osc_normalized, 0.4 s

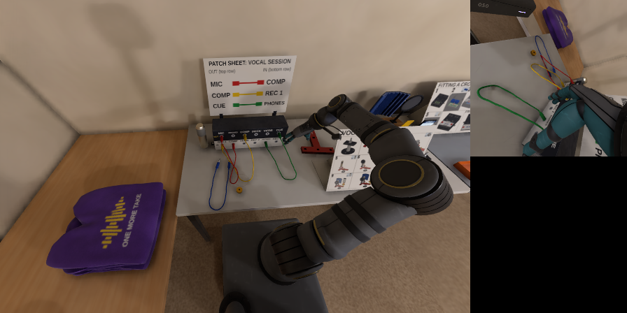R 472 -160 197, 30 -17 -94, 3 98 -17, 81, tips 13 -10 103, 18 88 105, 3 89 105. Base. Head -5 52. Camera 14 152 700, 61 -5 -79, -9 -100 0

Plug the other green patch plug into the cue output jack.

[-0.032, -0.035, 0.018, 0.026, -0.021, -0.002, -1.00, 0.000, 0.000, 0.000, 0.000, 0.000, 0.000, 0.000, 0.000, 0.000, 0.000, 0.000, 0.000, 0.000, 0.000]
